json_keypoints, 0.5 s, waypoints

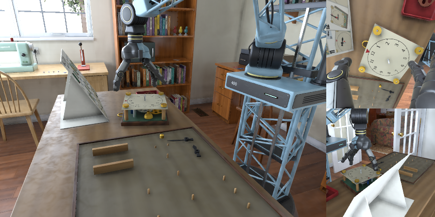R 620 -173 149, 0 0 -100, -100 1 0, 152, tips 0 -89 176, 30 124 157, 0 86 179, -30 121 160. Base. Camera 912 663 396, -42 -83 -38, -89 45 2
{"arm": {"points": [619.6, -173.5, 269.3, 706.1, -174.0, 149.7, 534.2, -172.6, 148.9], "thumb": [0.0, -89.2, 176.2], "index": [30.3, 124.3, 157.2], "middle": [0.0, 86.1, 178.6], "ring": [-30.3, 121.1, 160.2]}, "base": [0.0, 0.0, 0.000]}

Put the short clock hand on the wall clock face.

{"arm": {"points": [609.3, -119.9, 281.8, 656.3, -68.4, 162.3, 563.8, -170.8, 161.4], "thumb": [0.0, -73.1, 175.4], "index": [30.3, 125.2, 156.7], "middle": [0.0, 66.3, 177.7], "ring": [-30.3, 124.7, 156.8]}, "base": [0.0, -0.1, 0.000]}
